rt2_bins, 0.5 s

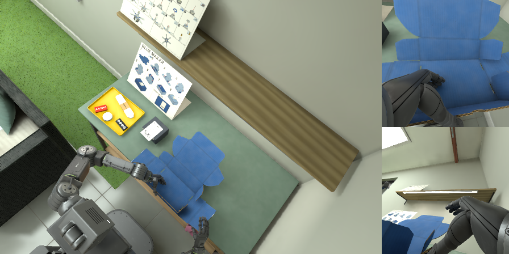R 415 -277 96, 61 76 -23, 42 -6 91, 81, tips 12 -13 102, 17 89 104, 3 89 105, -10 90 103, -23 87 86. L 414 -11 49, -29 -67 -69, -85 -15 50, 81, tips 13 7 103, 18 -89 104, 3 -90 105, -10 -90 103, -24 -88 86. Base. Camera 186 -206 1505, 39 20 -90, 67 -73 12

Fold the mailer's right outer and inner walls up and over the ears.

0 190 133 146 147 186 158 0 128 130 129 128 128 128 128 128 128 128 128 128 128 128 128 128 128 128 128 128 128 0 128 128 128 128 128 128 128 128 128 128 128 128 128 128 128 128 128 128
